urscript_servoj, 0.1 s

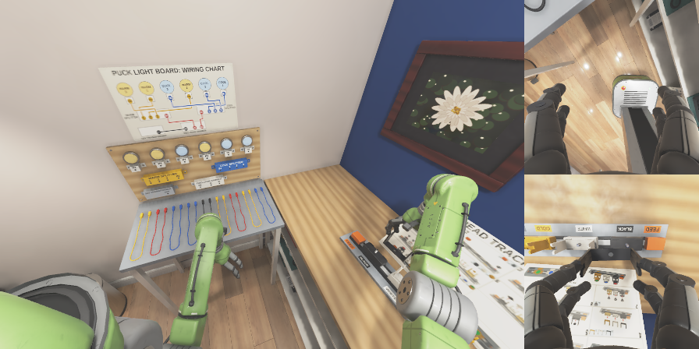R joints 23 25 52 39 110 159 51, 568 -409 204, -1 0 -100, 82 58 -1, 79, tips 18 -48 146, 18 46 147, -18 41 146, -18 -41 146. L joints 8 -31 57 89 66 -155 147, 391 243 78, 0 0 -100, 0 -100 0, 126, tips 18 74 147, 18 -74 147, -18 -74 147, -18 74 147. Torso joints 764. Base. Camera 118 18 783, 77 17 -62, 22 -98 0
servoj([0.4070, 0.4304, 0.9137, 0.6855, 1.9161, 2.7779, 0.8969]) # right
rq_move(96) # right
set_thumb([0.018, -0.048, 0.146]) # right
set_index([0.018, 0.046, 0.147]) # right
set_middle([-0.018, 0.041, 0.146]) # right
set_ring([-0.018, -0.041, 0.146]) # right
servoj([0.1461, -0.5380, 0.9944, 1.5618, 1.1497, -2.7042, 2.5721]) # left
rq_move(0) # left
set_thumb([0.018, 0.074, 0.147]) # left
set_index([0.018, -0.074, 0.147]) # left
set_middle([-0.018, -0.074, 0.147]) # left
set_ring([-0.018, 0.074, 0.147]) # left
set_torso([0.764])
set_base([0.000, 0.000, 0.0000])

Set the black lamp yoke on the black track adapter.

servoj([0.3585, 0.5177, 0.7003, 0.7875, 2.0022, 2.6881, 1.0368]) # right
rq_move(126) # right
set_thumb([0.018, -0.045, 0.146]) # right
set_index([0.018, 0.042, 0.147]) # right
set_middle([-0.018, 0.041, 0.147]) # right
servoj([0.1462, -0.5399, 0.9959, 1.5623, 1.1508, -2.7049, 2.5730]) # left
set_base([0.000, 0.000, 0.0001])
